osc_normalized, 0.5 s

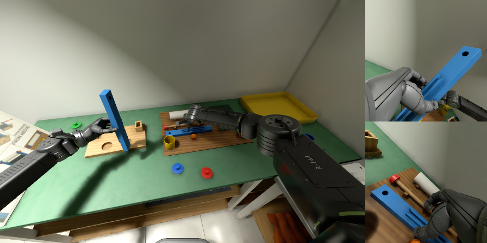R 656 -24 63, 1 -1 -100, 98 19 1, 48, tips 12 9 105, 17 70 105, 4 70 105, -11 70 102, -23 72 92. L 490 248 248, 0 -100 0, -100 0 0, 30, tips 15 -16 105, 17 -60 106, 3 -59 105, -10 -58 102, -23 -57 92. Base. Head 0 45. Camera 136 2 625, 71 0 -71, 0 -100 0

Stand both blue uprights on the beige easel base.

[0.000, -0.006, -0.149, 0.012, 0.016, 0.000, -0.20, 0.000, 0.000, 0.000, 0.000, 0.000, 0.000, 0.000, 0.000, 0.000, 0.000, 0.000, 0.000, 0.000, 0.000, 0.000, 0.000, 0.000, 0.000, 0.000, 0.000, 0.000, 0.62, 0.000, 0.000, 0.000, 0.000, 0.000, 0.000, 0.000, 0.000, 0.000, 0.000, 0.000, 0.000, 0.000, 0.000, 0.000, 0.000, 0.000, 0.000, 0.000, 0.000]
